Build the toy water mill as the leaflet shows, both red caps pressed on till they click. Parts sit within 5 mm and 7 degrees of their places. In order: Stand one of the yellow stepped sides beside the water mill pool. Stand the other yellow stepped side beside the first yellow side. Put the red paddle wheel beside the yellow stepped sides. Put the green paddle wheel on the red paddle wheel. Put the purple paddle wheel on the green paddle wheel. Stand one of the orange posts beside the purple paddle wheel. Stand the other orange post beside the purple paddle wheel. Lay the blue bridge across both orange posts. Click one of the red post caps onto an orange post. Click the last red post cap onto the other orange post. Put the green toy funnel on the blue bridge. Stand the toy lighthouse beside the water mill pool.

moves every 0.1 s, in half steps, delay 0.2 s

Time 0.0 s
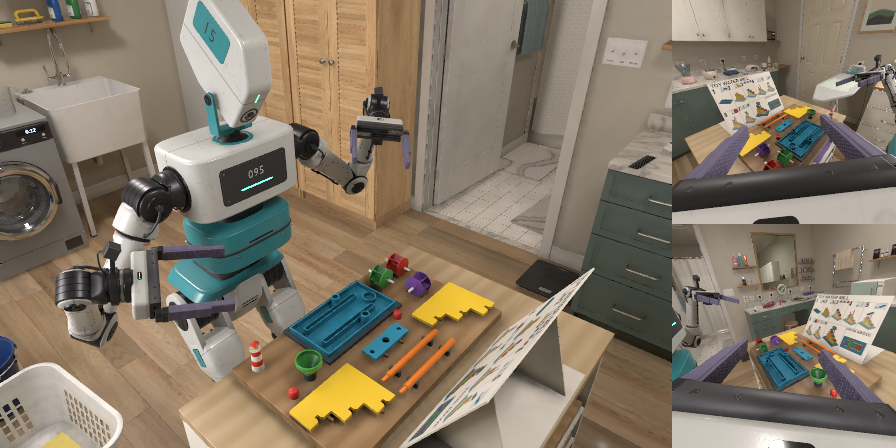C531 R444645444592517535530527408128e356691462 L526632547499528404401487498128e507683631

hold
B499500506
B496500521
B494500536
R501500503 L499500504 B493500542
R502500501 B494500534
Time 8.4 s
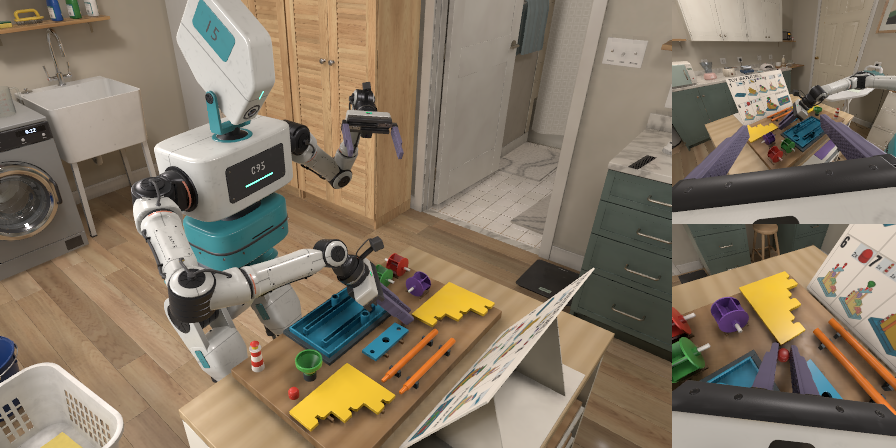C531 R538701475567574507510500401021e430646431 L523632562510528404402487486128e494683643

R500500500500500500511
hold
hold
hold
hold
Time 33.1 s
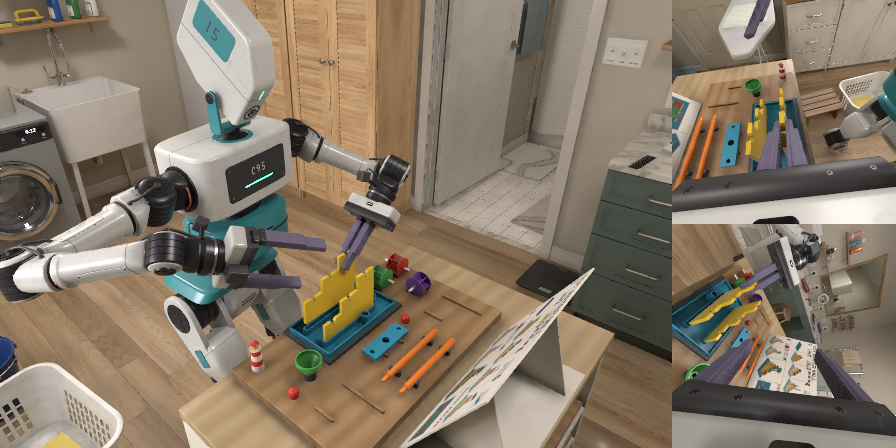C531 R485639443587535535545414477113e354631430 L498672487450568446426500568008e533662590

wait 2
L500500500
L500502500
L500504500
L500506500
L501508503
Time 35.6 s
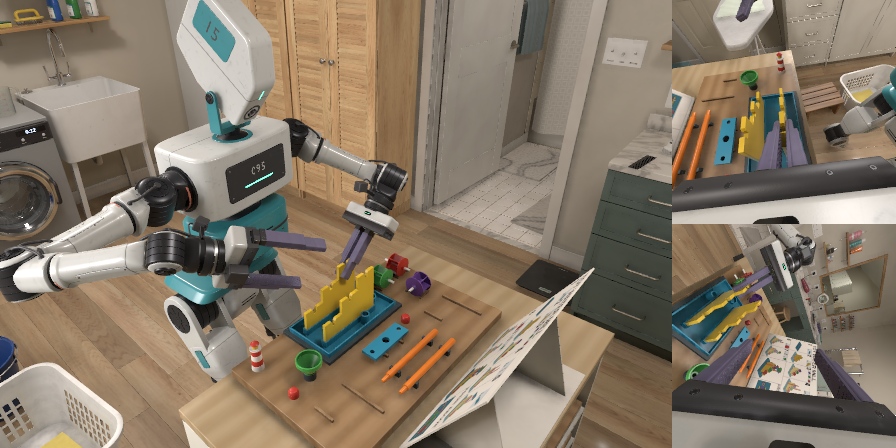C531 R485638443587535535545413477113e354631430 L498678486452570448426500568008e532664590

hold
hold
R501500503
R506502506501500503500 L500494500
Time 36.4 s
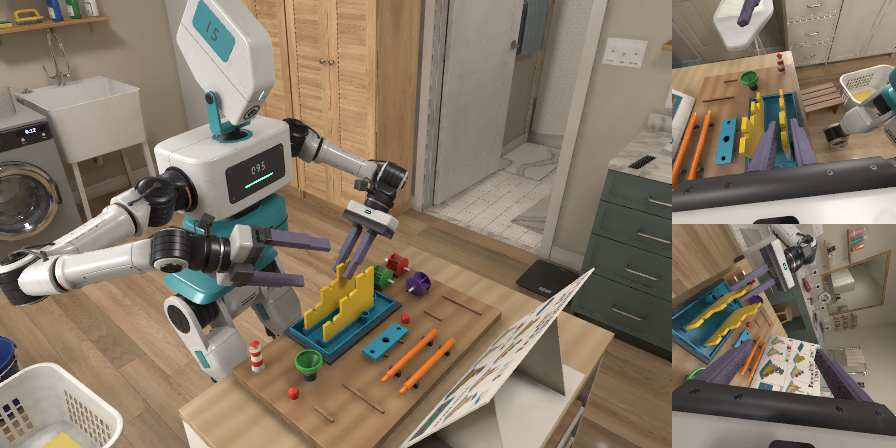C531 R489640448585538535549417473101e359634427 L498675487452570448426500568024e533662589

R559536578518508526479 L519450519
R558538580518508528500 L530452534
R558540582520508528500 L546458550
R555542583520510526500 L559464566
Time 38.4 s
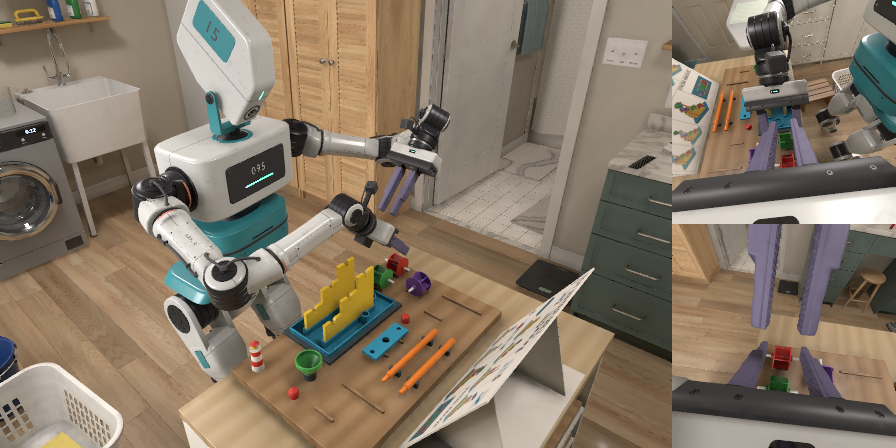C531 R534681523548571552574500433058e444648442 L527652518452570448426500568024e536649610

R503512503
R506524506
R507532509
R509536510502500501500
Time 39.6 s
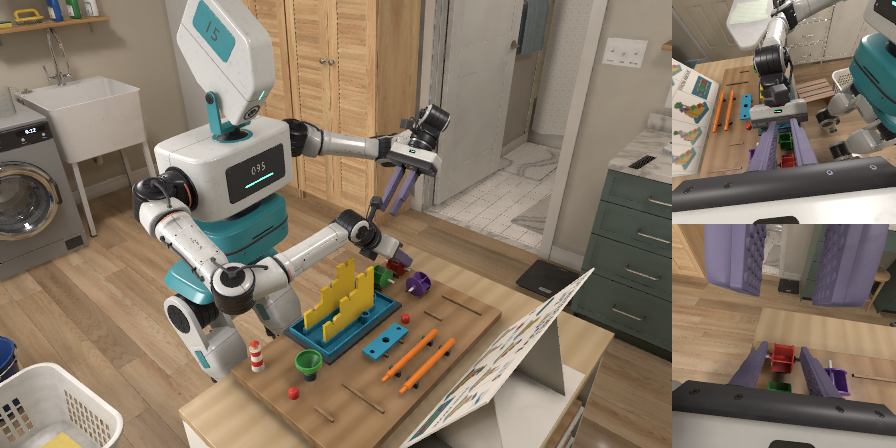C531 R537692526548570553574500433058e445654446 L527652518452570448426500568024e536649610

hold
hold
hold
hold
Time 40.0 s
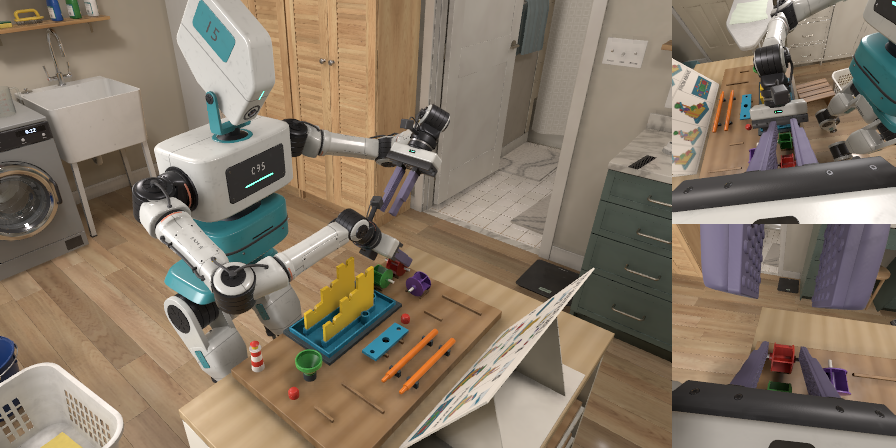C531 R537692526548571552574501432036e446654446 L527652518452570448426500568024e536649610

hold
hold
hold
hold
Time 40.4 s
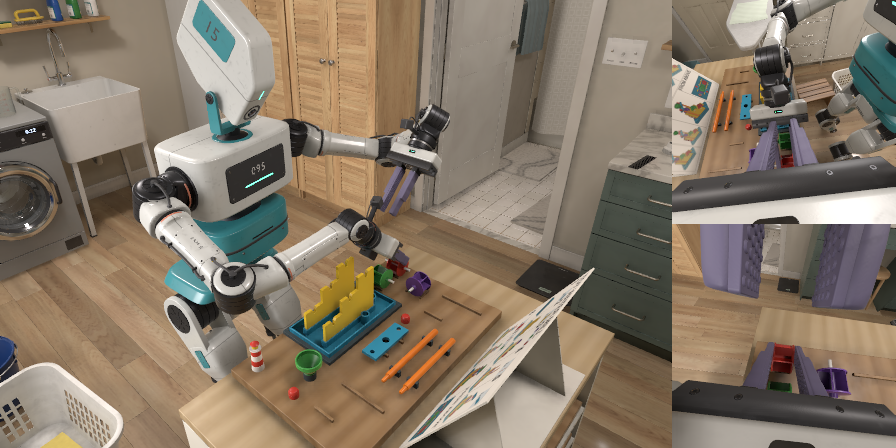C531 R537692526548571552574501432036e446654446 L527652518452570448426500568024e536649610

R500496500
R498490499
R496476494
R490462486
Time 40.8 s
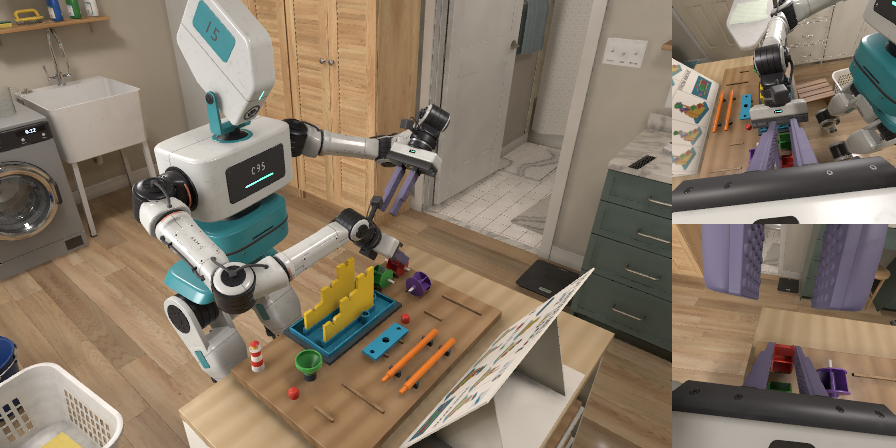C531 R537691526548571552574501432036e446653446 L527652518452570448426500568024e536649610

R478446471499498497500
R467436456
R458432445 L499510497
R454428437500500500500 L499524496503500499534
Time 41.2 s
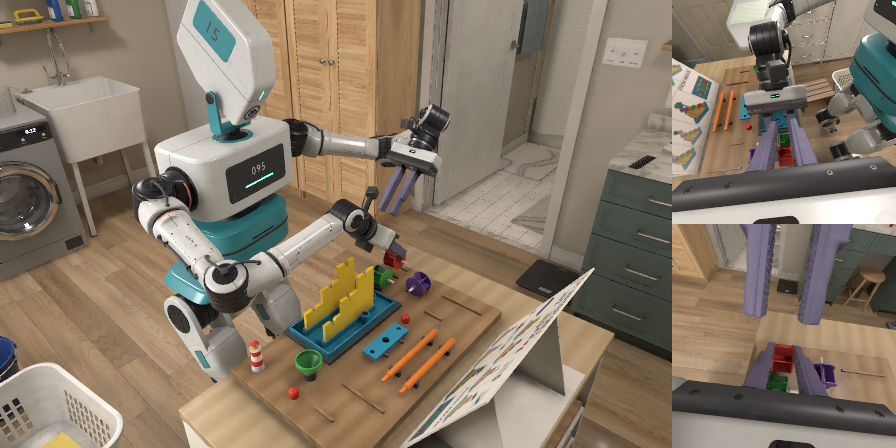C531 R533680519548570552574499432036e441648440 L527652518452570448426500568024e536649610

R451428434498500499500 L499550491504500495500
R449430435 L496574486506500494500
R447434434 L495590485506500494500
R446436432 L495594483506500494500
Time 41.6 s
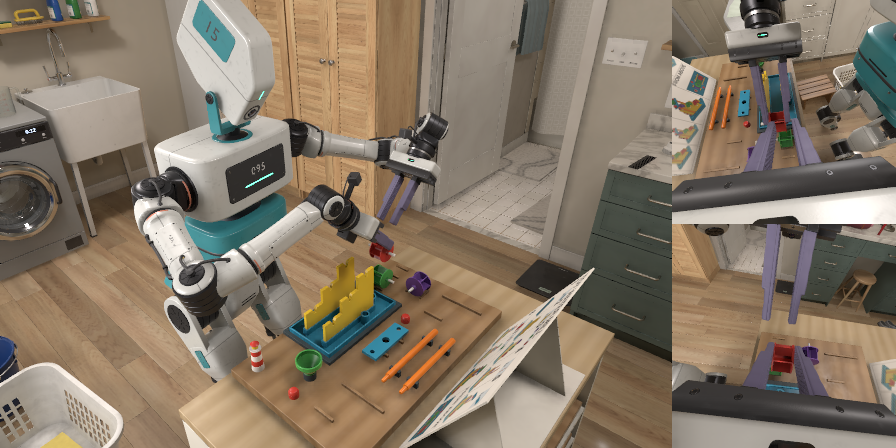C531 R522665505549570551573498432036e430641430 L526663516454573450426500568051e535653610

R444440429500500500500 L496578486506498496500
R441448426 L497552490503498497500
R438464425500498500500e426484476 L499526496
R436482424 L501508498
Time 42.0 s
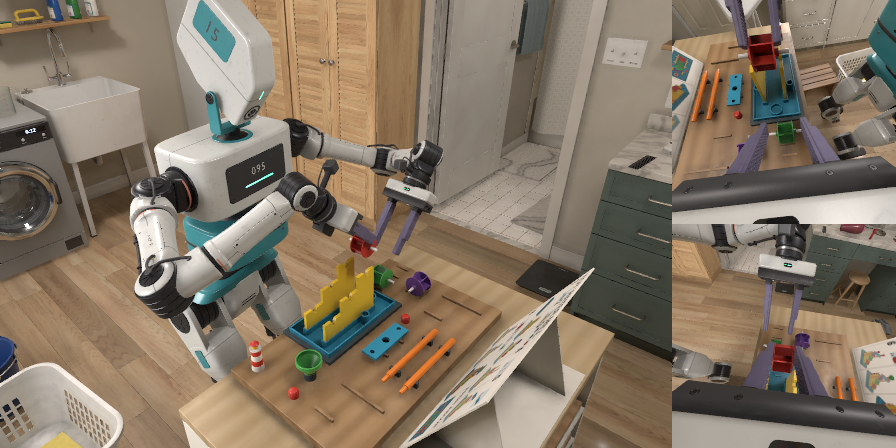C531 R510652490550570551573497432036e416637424 L525679513456576452426500567058e533659611

R438512425
R444542431501500503500
R454566445
R462584457501500503500
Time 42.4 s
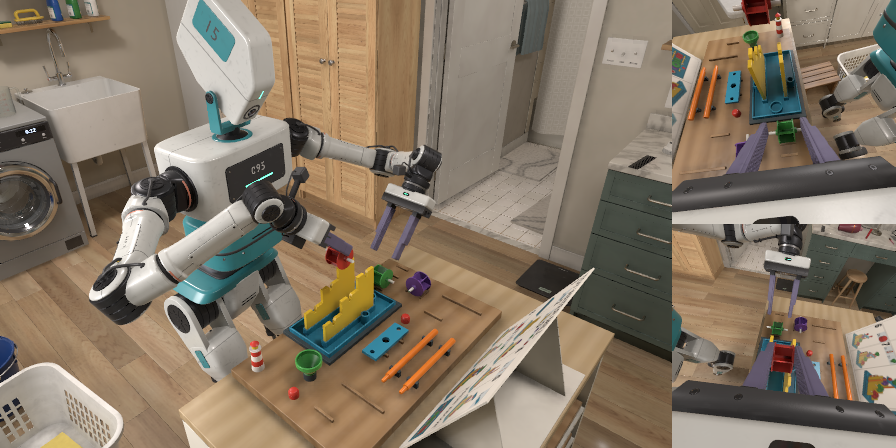C531 R496654474550570551574497432036e397638420 L525680513457576452426500567058e533659611

R473590469501500503500
R481584476501500504500
R488564485
R494542494
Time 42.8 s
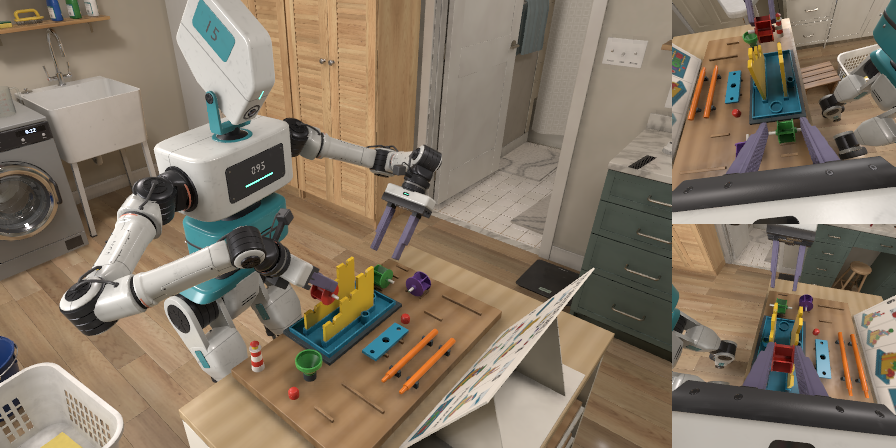C531 R490672466548570552574500432036e385644421 L525680513457576452426500567058e533659611

R498522499500500500500
R500508500
hold
hold
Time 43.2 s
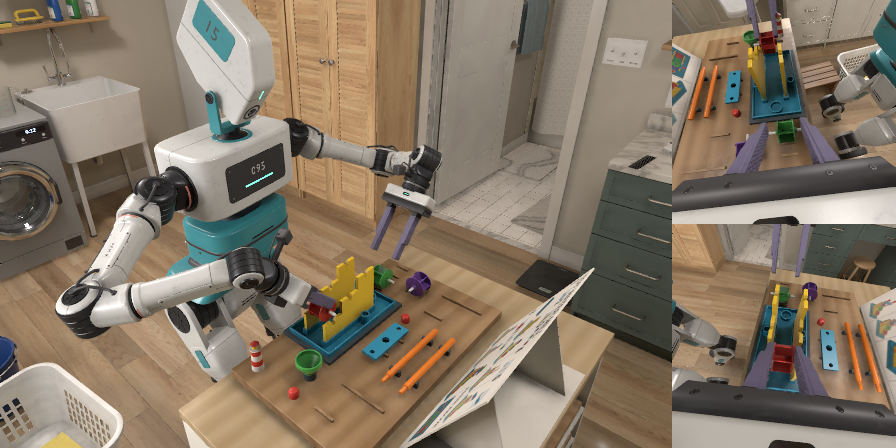C531 R489678465548571552574500433036e383646422 L526680513457576452426500567058e533659611

hold
R500500500
R500504500
R500508500
R500512500500502500500
R501514498
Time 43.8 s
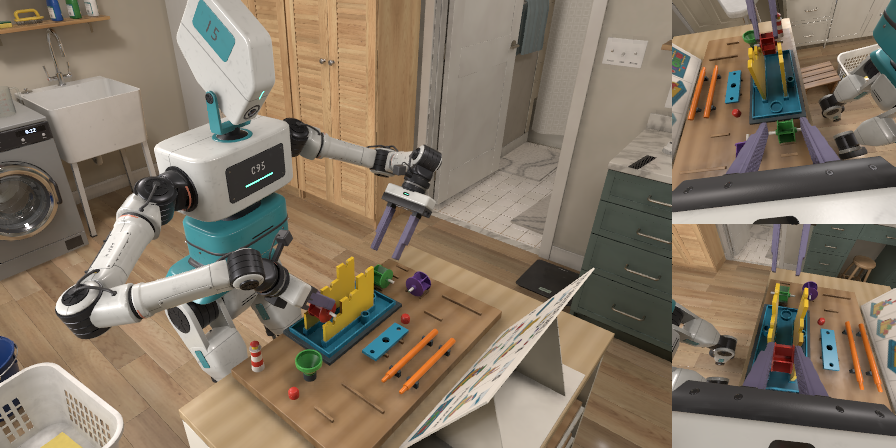C531 R489679465548571552574500433036e383646422 L526680513457576452426500567058e533659611

R502514501
R502514501
R500514500
R500512500
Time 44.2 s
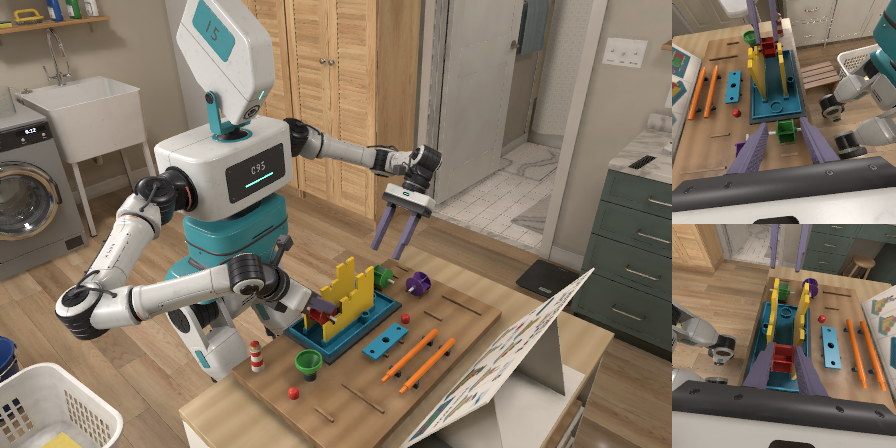C531 R489682465548571552573500432036e383647422 L526680513457576452426500567058e533659611

R500512500
R500508500
hold
hold
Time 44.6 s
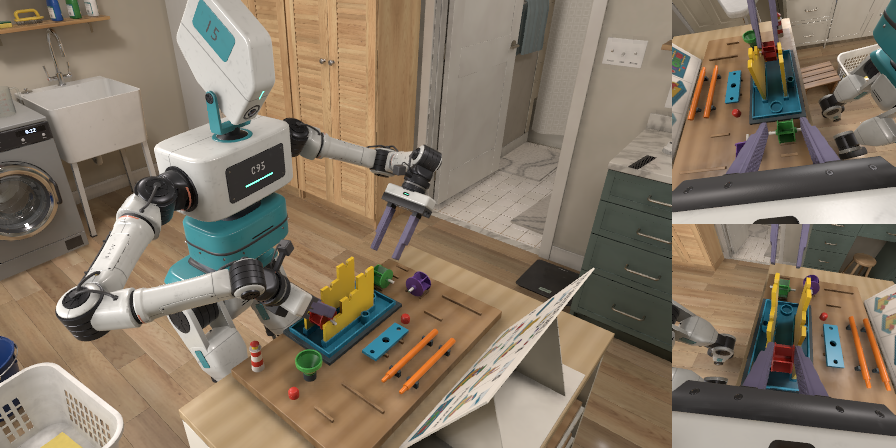C531 R489685465548571552573500432036e383648422 L526680513457576452426500567058e533659611

R500500500502500501513 L498506499
L497512497
R498496499500500500500 L494524494501502498500e496516494
R495488496 L491534490
R489476490 L489538490
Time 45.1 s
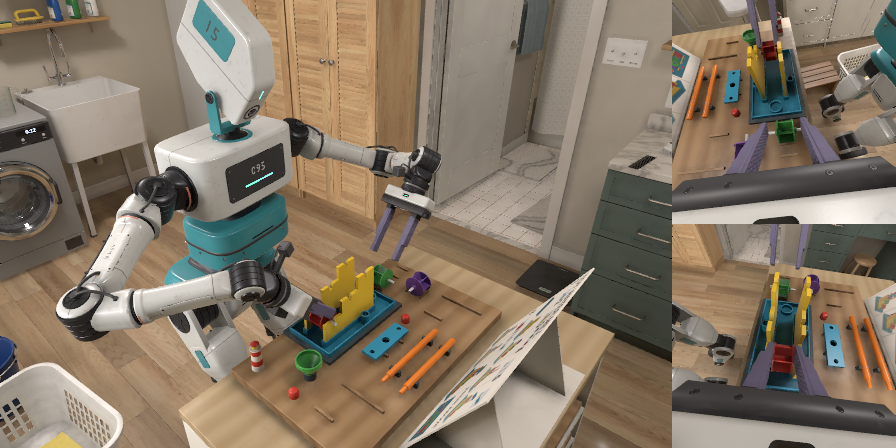C531 R489685465548570552573501432036e383648422 L525682512457577452426500567058e532660610

R483468481 L491536490
R475472470e470478500 L492528493
R467480463e465476502 L496520494
R469490468 L497510497
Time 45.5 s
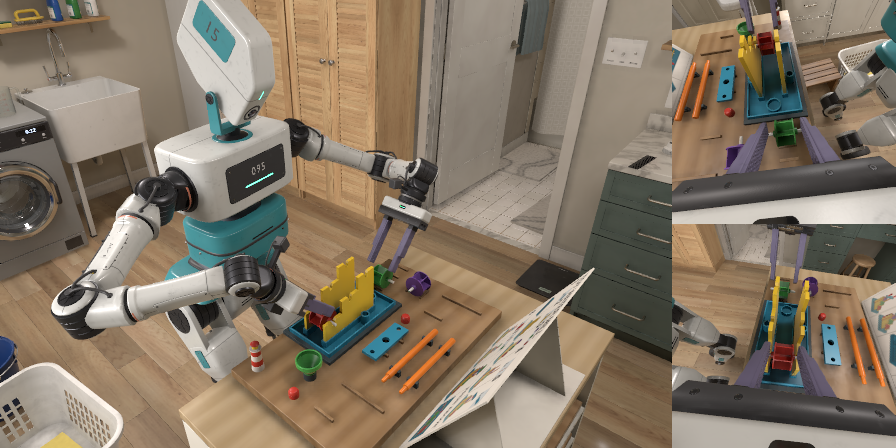C531 R486679462548570552573500432049e379645422 L523690510457577453427500568058e531664610

R478496477
R489500488 L500502500
hold
hold
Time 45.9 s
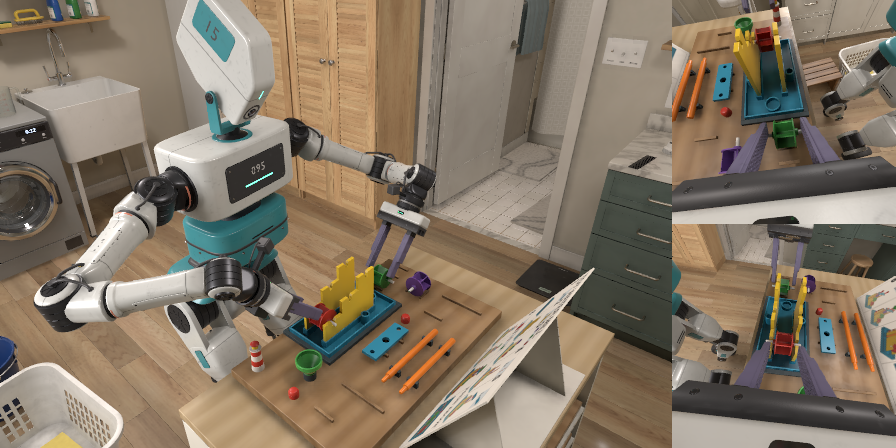C531 R480677456548570552573500432049e374642423 L522692510457577453426500568058e530664610

L500500500500500500467
hold
hold
hold
hold
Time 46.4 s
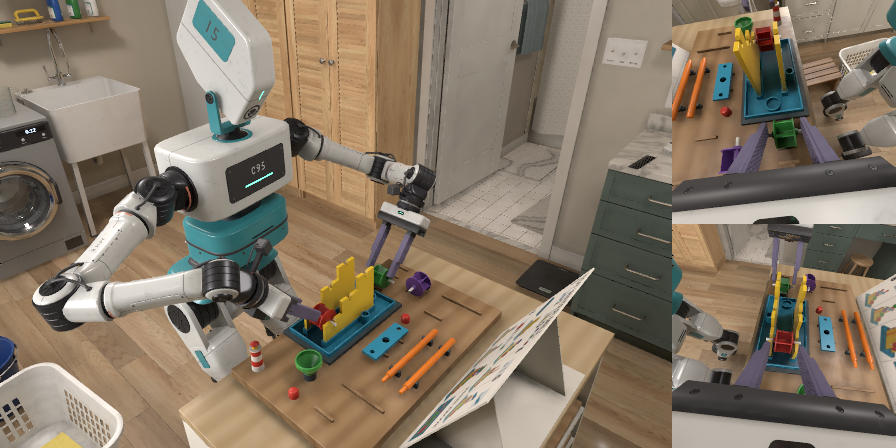C531 R480677456548571552573500432049e374642423 L522692510457577453426500568048e530664610

hold
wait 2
L500496500
L501490498
L499474496
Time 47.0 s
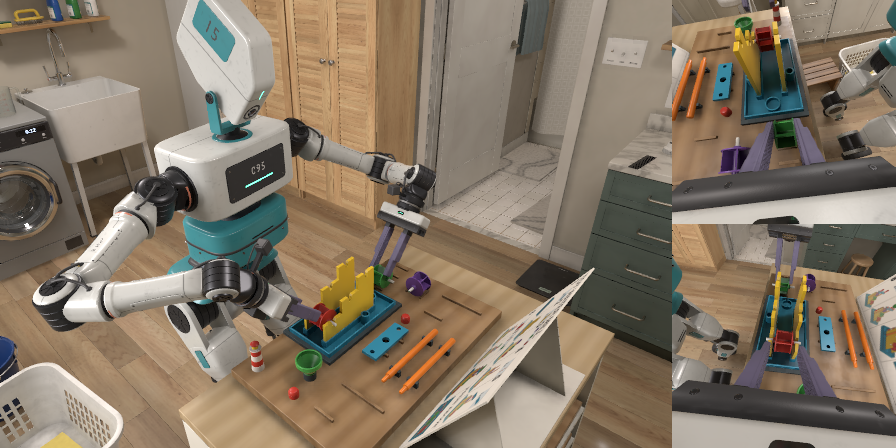C531 R480677456548571552573500432049e374642423 L522692510457577453426500568035e530664610

L498458489502500501500
L494438476503498499500
L489424464503496497500
L484414454503496497500
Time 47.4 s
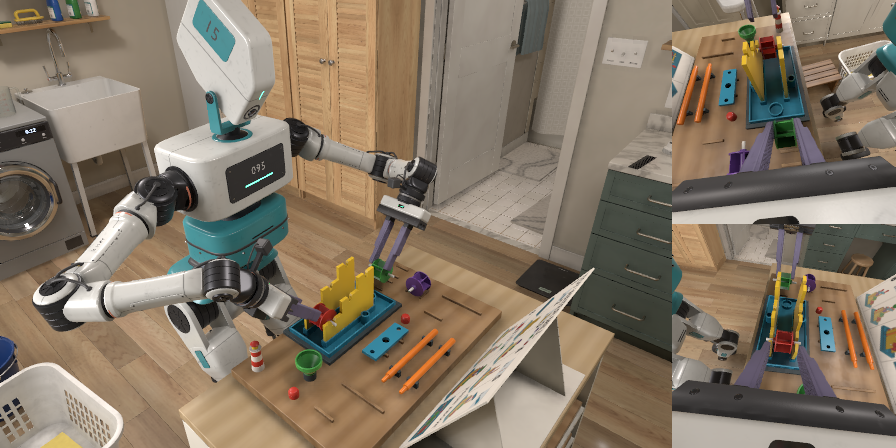C531 R480677456548571552573500432049e374642423 L522683507457578453426500567035e533661605

L478412450503496499500
L468412448503496499500
L462416446501498496500
L455426442501500496500
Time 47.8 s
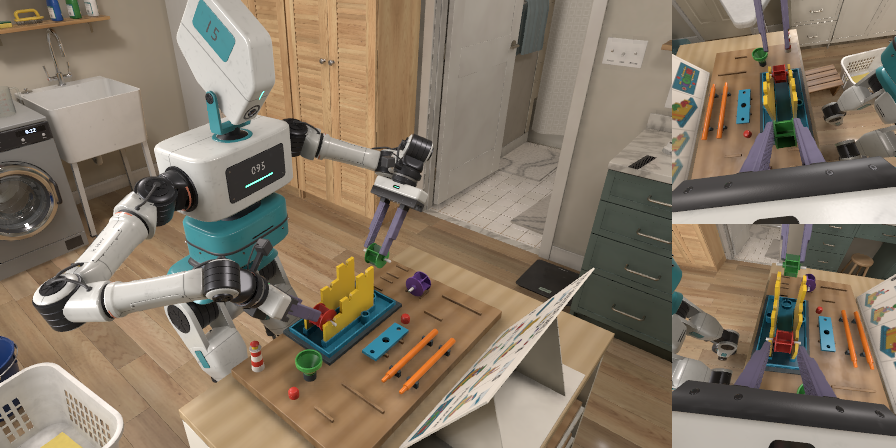C531 R480677456548571552573500432049e374642423 L517664496460580454424499565035e537651590

L448440437
L442470435501500498500
L442502437501502498500
L449540446501504498500
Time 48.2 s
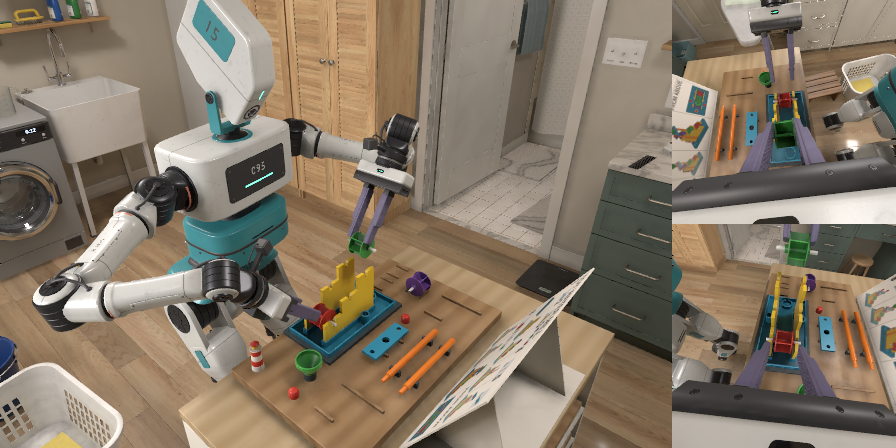C531 R480677456548571552573500432049e374642423 L505652483462581456424500565035e536641573

L460566458501504498500
L471572473
L483564483498502499500
L494542494
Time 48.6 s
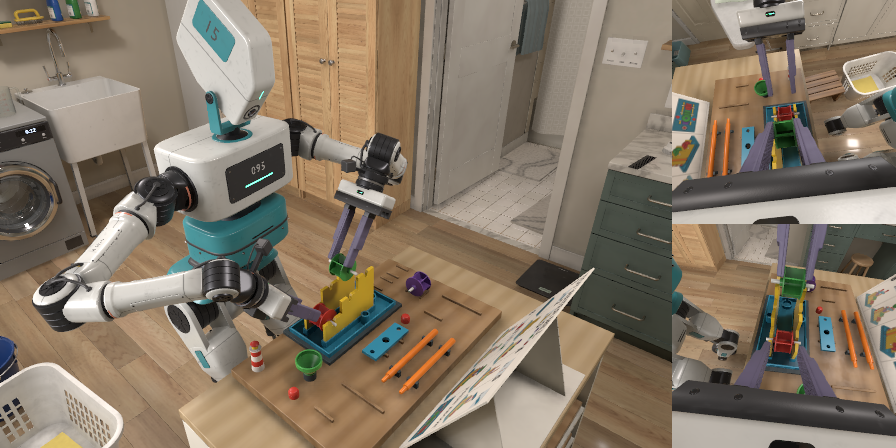C531 R480677456548571552573500432049e374642423 L496664473462582458426500567035e532646566

L499520497
L500508500
L500502500502500501500
hold
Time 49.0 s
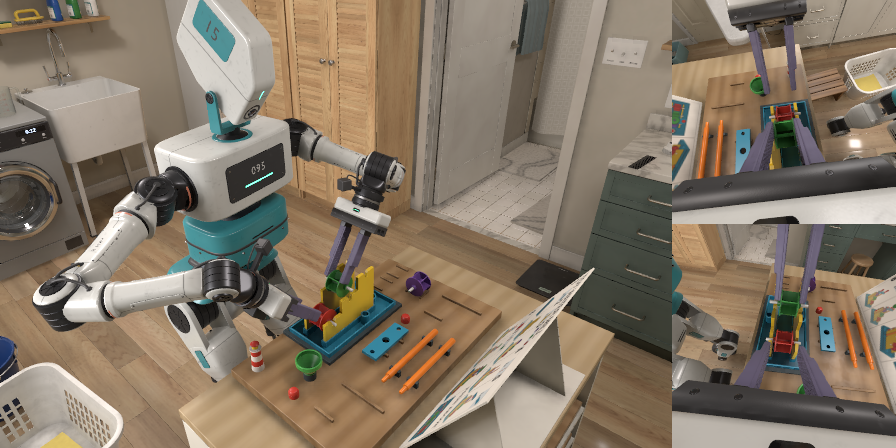C531 R480677456548571552573500432049e374642423 L495670472462582457426501568035e532650567

hold
L500502500
L500504500
L500508500
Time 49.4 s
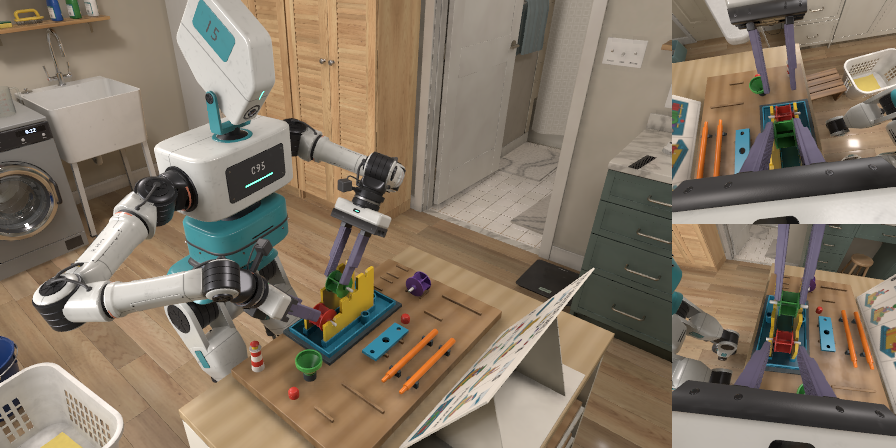C531 R480677456548571552573500432049e374642423 L495670472461582458426500568035e531649567

L500512500
L500512500
L500512500
L500514500
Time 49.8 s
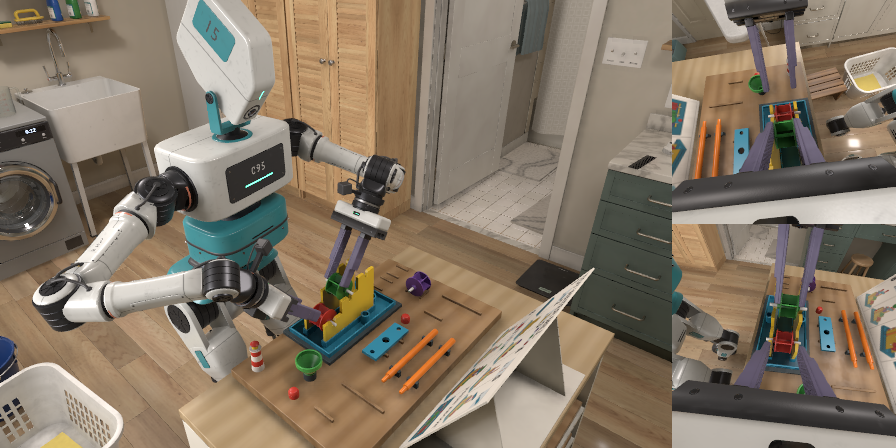C531 R480677456548571552573500432049e374642423 L495672472462582458426500568035e531651567

L500514500
L500514500e496516501
L500512500
L500508500
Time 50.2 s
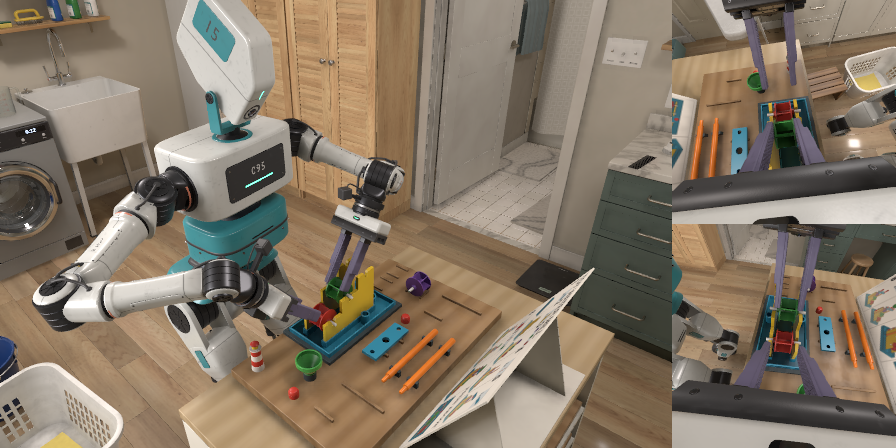C531 R480677456548571552573500432049e374643423 L495675472461582458426500568035e531653568

hold
hold
hold
L500500500500502500513
hold
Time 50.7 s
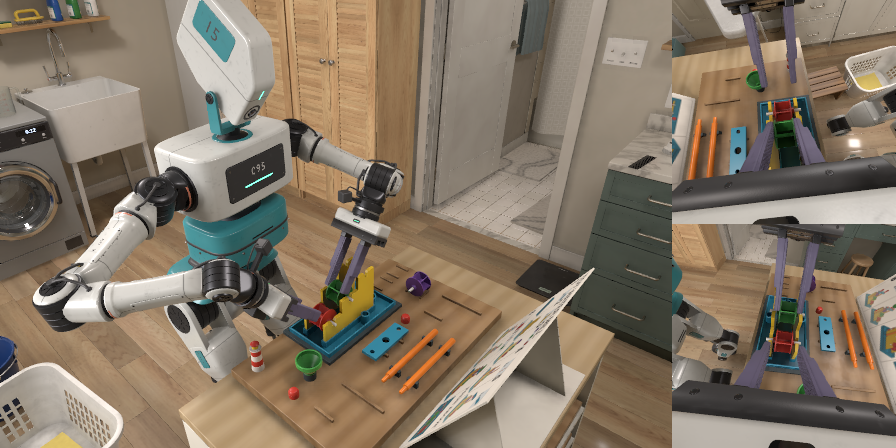C531 R480677456548571552573500432049e374643423 L495676472461582458426500568035e531654568

hold
hold
hold
hold
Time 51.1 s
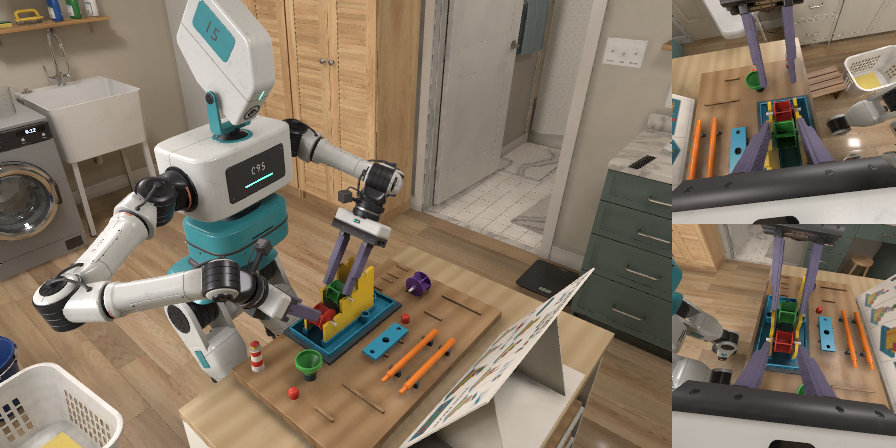C531 R480677456548571552573500432049e374643423 L495676472461582458427500568048e531654567

L499498502
L501492503
L505482504500498500500
L511470506500496500500
L516466502498492499510
L525468496498484499500
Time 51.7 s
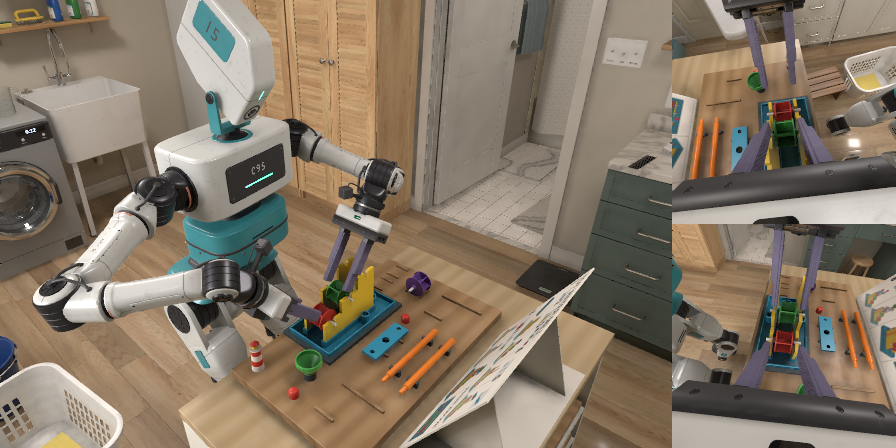C531 R480677456548571552573500432049e374643423 L496672473462582458426500567048e531652568

L532472492496474501500
L538480490496466501500
L539484491496462501500
L541486493496462499500
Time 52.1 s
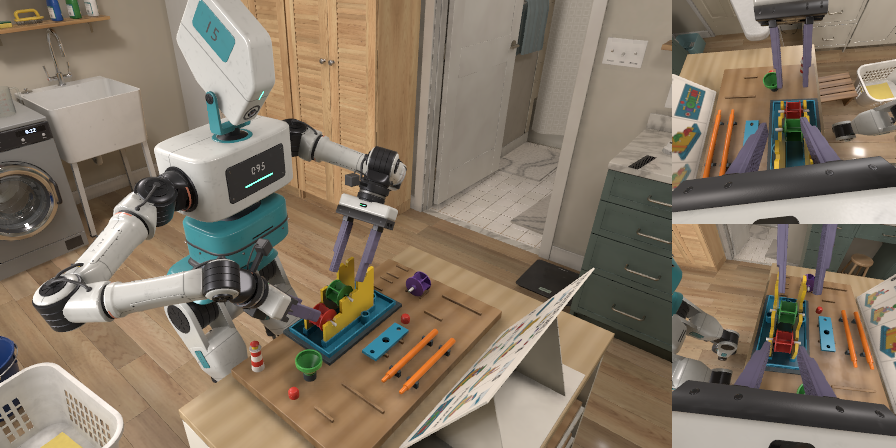C531 R480677456548571552573500432049e374643423 L503666472470581449415502552058e533649571

L543488498494462498500
L541490504494464500500
L542492508496464501500
L541492510496462501500
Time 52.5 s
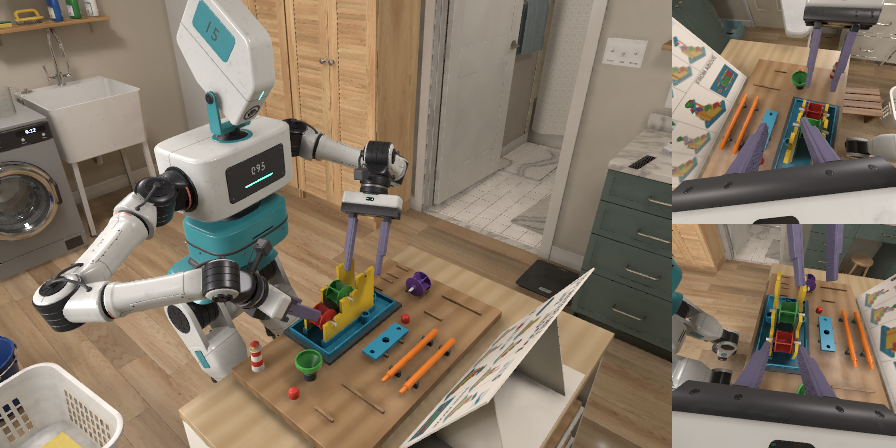C531 R480677456548570552573500432049e374643423 L512664471487579440403503526058e535649575

L541496517496462499500
L541500521496462499500
L542504526494462500500
L541508529494462500500
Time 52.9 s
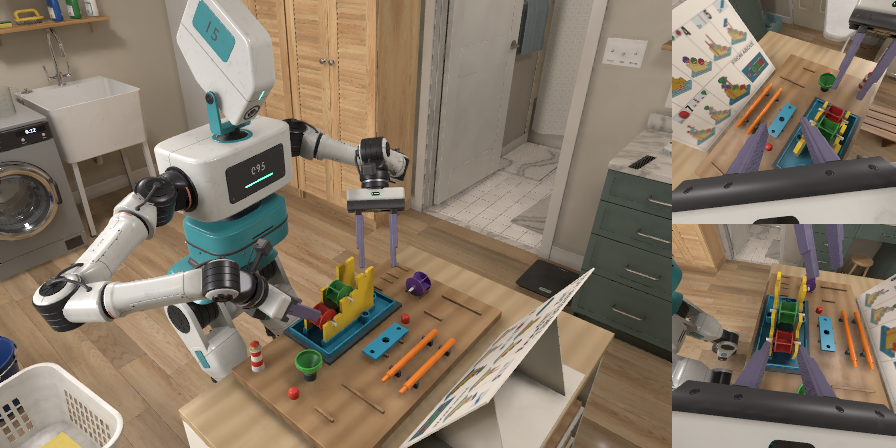C531 R480677456548571552573500432049e374643423 L521663475505577436400504497058e536649580

L540512536496464501500
L541516540496464499500
L540520544496462499500
L540528548496462501500
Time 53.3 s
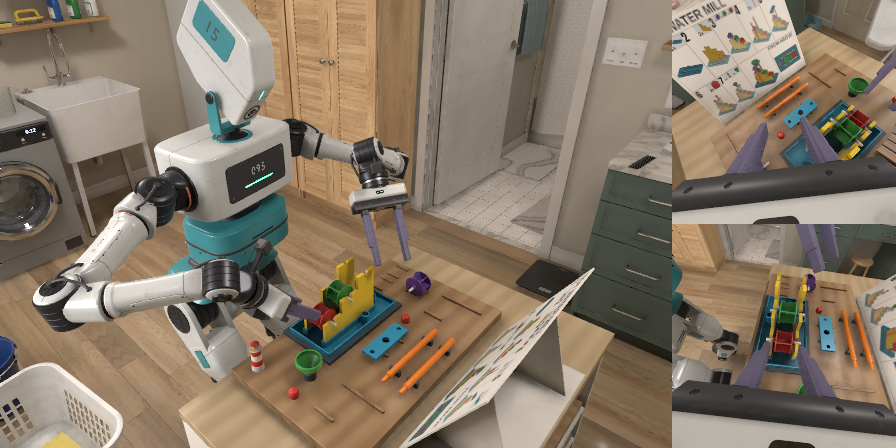C531 R480677456548570552573500432049e374643423 L530665482524574437405503469058e536651587

L540534555496462501500
L539540558496462499500
L535542557496464499500
L533544556497468501500
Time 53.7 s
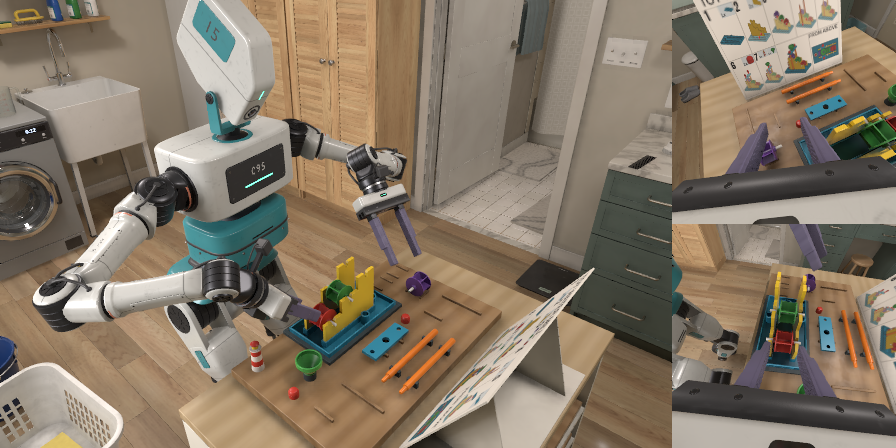C531 R480677456548570552573500432049e374643423 L539672494541572444418502442058e536656596

L526538547497474501500
L516526531500484500500
L507512515501492498500
L502504505
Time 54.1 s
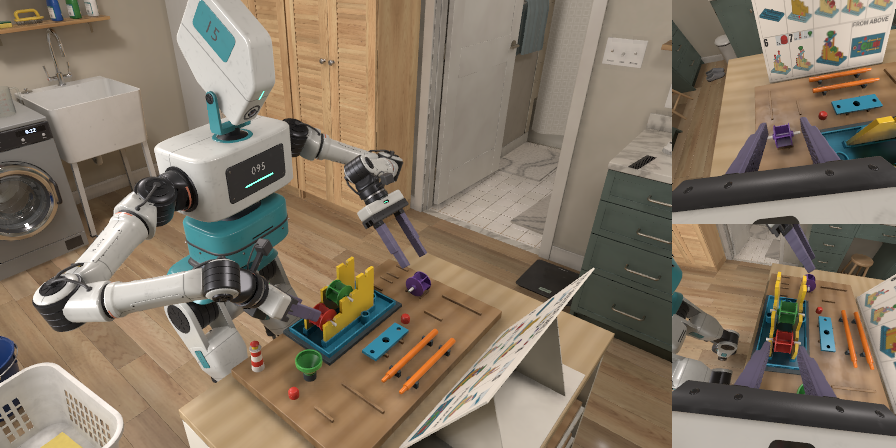C531 R480677456548571552573500432049e374643423 L545680504551571451431500428058e534660603

hold
hold
L501504496
L504512495499500502500
L506524494
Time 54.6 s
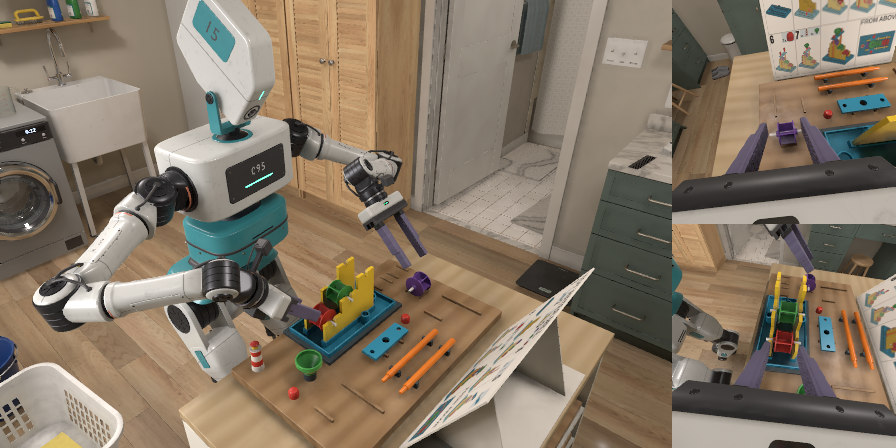C531 R480677456548571552573500432049e374643423 L545681505552570452432501427058e534660603

L512534491
L510538489500498500500
L510536489
L509528493
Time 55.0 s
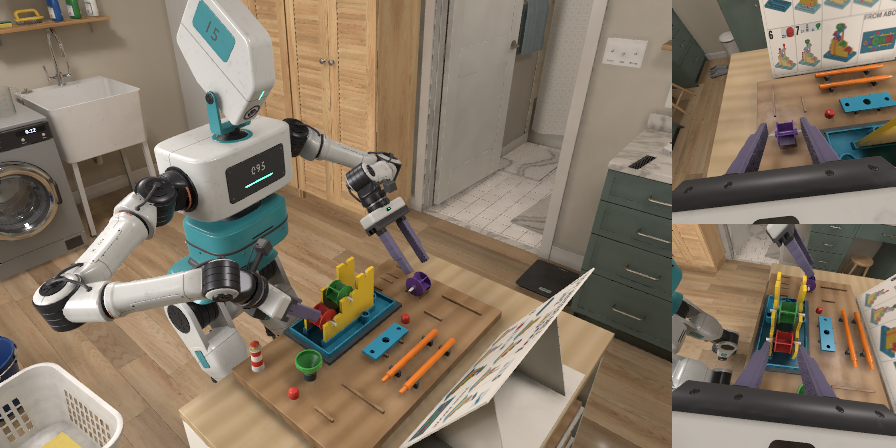C531 R480677456548571552573500432049e374643423 L547686503552571452432500426058e532663604

L506518496
L503510497
hold
hold
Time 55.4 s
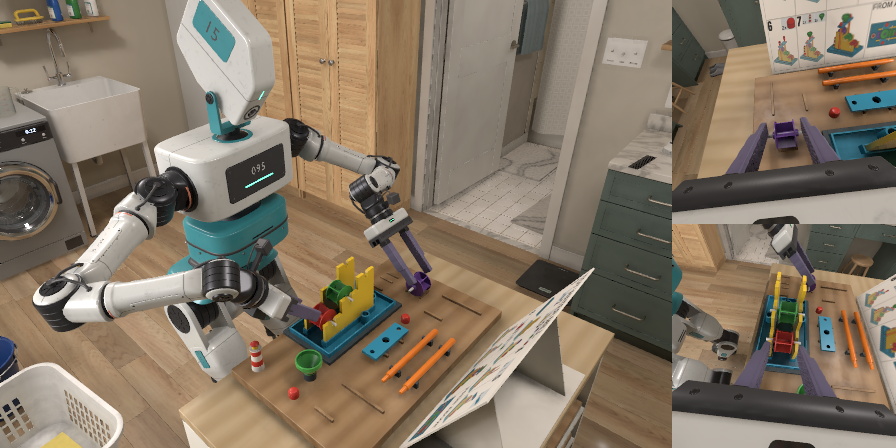C531 R480677456548571552573500432049e374643423 L549692501552571452433500426058e531665604

L500500500500500500467
hold
hold
hold
hold
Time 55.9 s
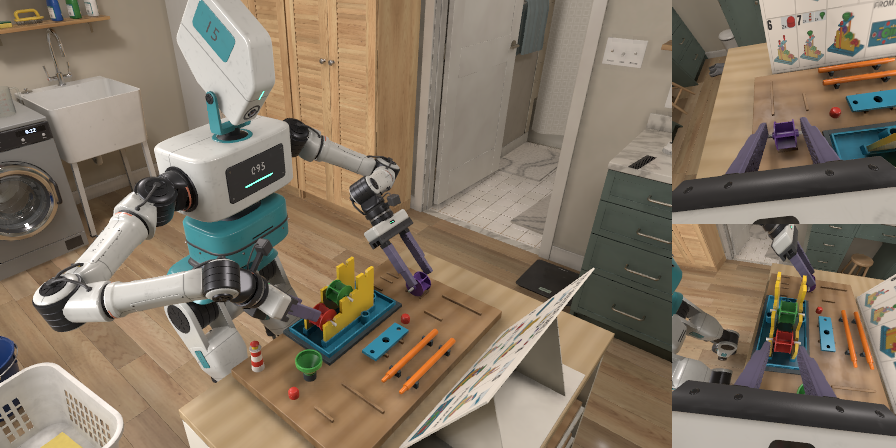C531 R480677456548571552573500432049e374643423 L549692501552571452433500426044e531665604

hold
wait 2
R508502494 L500496500
R519506488499500497478 L498490499
R542510472497500497500 L496478499500504500500
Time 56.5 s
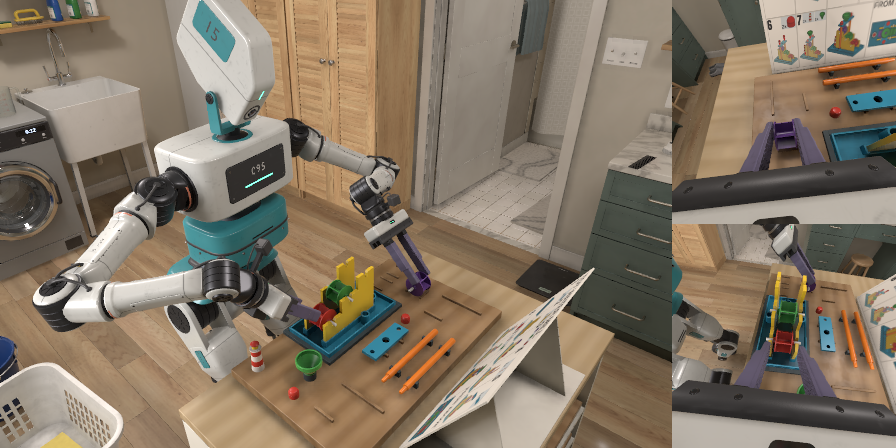C531 R480677456548571552573500432049e374643423 L549692501552571452433500426035e531665604

R562514456495500496500 L492466497500508500500
R578518447494500494500 L484458490500518500500
R585520439493500491500 L476452485500526500500
R588520438491500490500 L470450483499532502500
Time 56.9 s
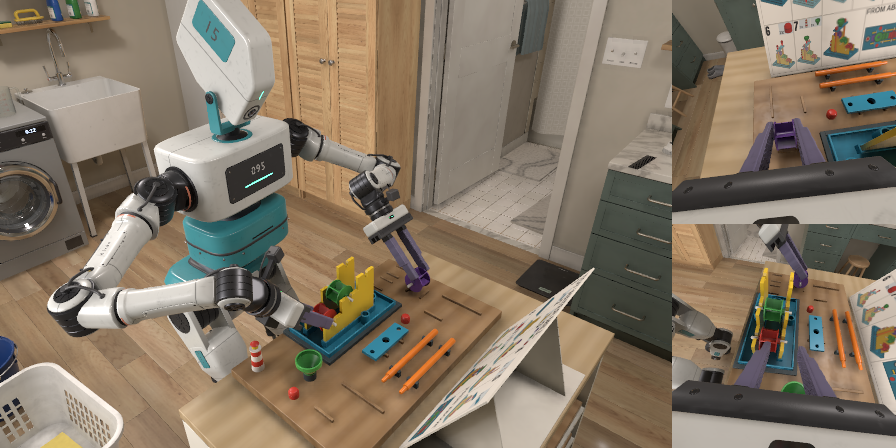C531 R491680448550570551574497432037e386647422 L547686500550571450429500429035e533662604

R590520439490502492500 L464450481499538502500
R590520437490502492500 L464450481500540500500
R590518437493502491500 L464452481500538500500
R582518442493502491500 L462454480500538500500
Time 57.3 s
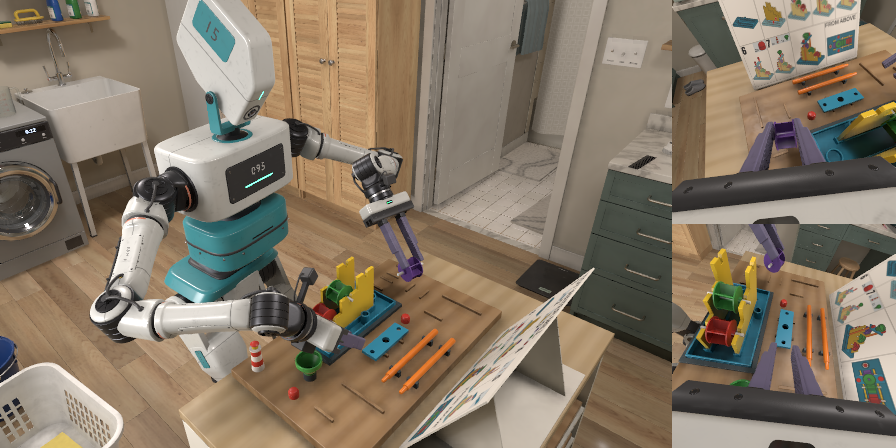C531 R510684435553570547574489433027e406650423 L540676497535571439413500450035e535656605

R571516449492502493500 L462456480500538500500
R549510462493502495500 L464458483499538502500
R529506478 L461462484499538502500
R512502489496502499500 L461464484500538500500
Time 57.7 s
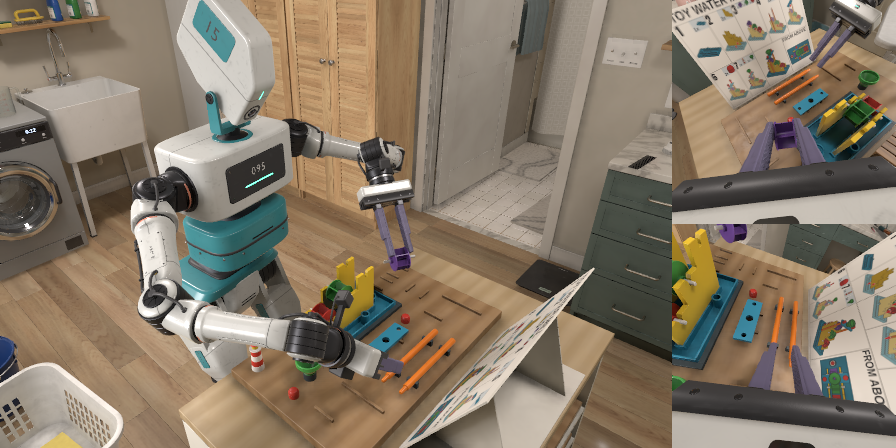C531 R527688424557569545573483434027e423648428 L532666493516571432403500477035e536651604

L463468485500538500500
L463472485500538500500
L463478485500538500500
L463482485500538500500
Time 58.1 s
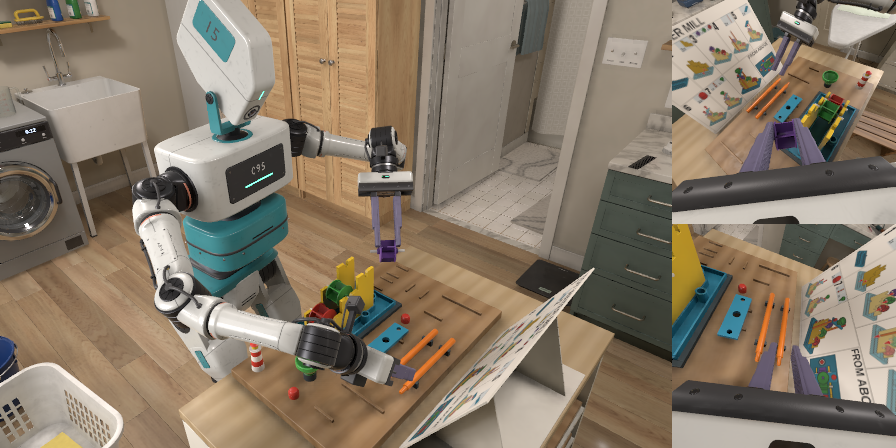C531 R529688422557569543573481434027e425648429 L524658489495571430400499506035e537649599

L462486487500538500500
L462492488498538499500
L464498487498538499500
L464506487500536500500
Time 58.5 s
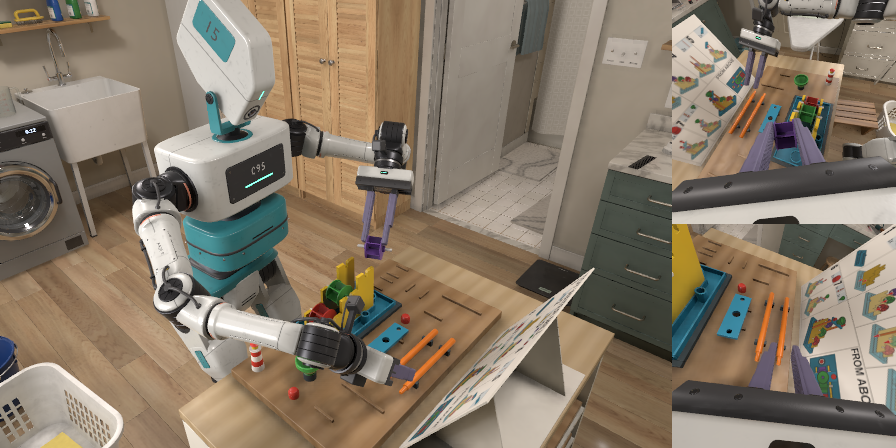C531 R529688422558570543573481434027e425648429 L515654486475571434406500535035e538648592

L465512490502536501500
L469520491500532500500
L477524494500524500500
L484522497500514500500
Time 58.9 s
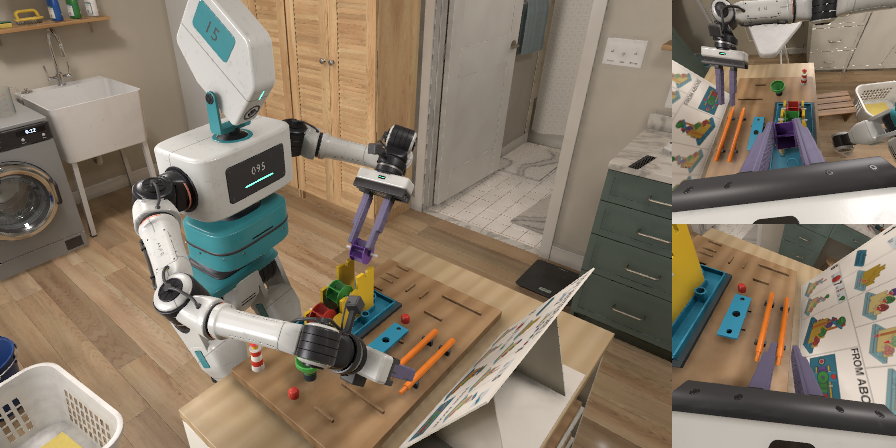C531 R529688422558570543572481434027e425648429 L507656484458571444420500560035e537649584

L494518498500506500500
L498510499500502500500
hold
L500500500
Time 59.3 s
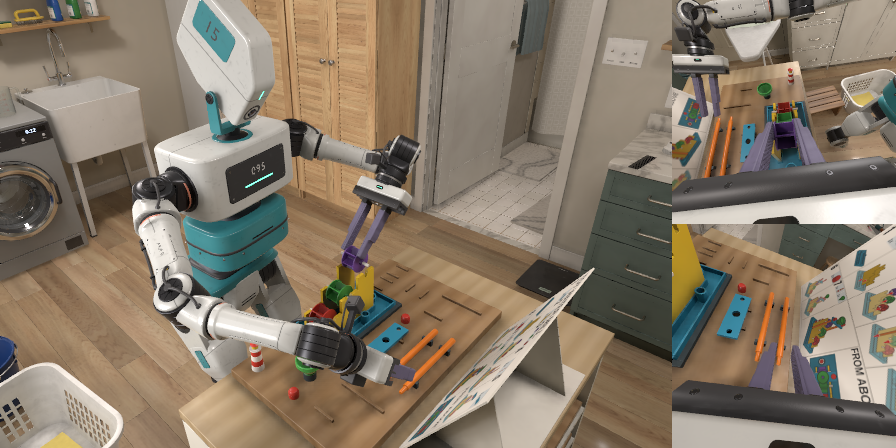C531 R529688422558570543573481434027e425648429 L505660483452571448426500567035e536651583

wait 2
L500502500
L500504500
L500508500
L500512500
